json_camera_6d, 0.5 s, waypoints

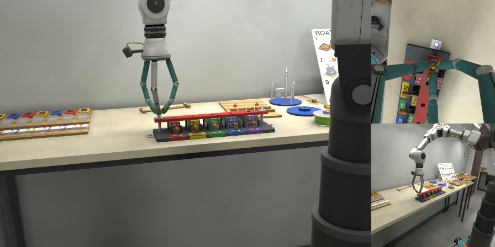R -75 -38 1129, 3 96 27, 11 -27 96, 12, tips 0 -13 199, 12 6 199, -10 5 199. Base. Camera 342, -3 -96 -27
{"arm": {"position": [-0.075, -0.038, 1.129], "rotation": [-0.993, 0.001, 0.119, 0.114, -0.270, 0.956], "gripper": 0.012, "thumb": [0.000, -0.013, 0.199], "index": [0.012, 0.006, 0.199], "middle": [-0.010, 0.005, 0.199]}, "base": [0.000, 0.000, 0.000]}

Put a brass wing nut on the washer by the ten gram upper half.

{"arm": {"position": [-0.074, -0.034, 1.130], "rotation": [-0.950, -0.051, 0.307, 0.309, -0.264, 0.913], "gripper": 0.000, "thumb": [0.000, -0.005, 0.197], "index": [0.004, -0.002, 0.196], "middle": [-0.005, 0.001, 0.197]}, "base": [0.000, 0.000, 0.000]}
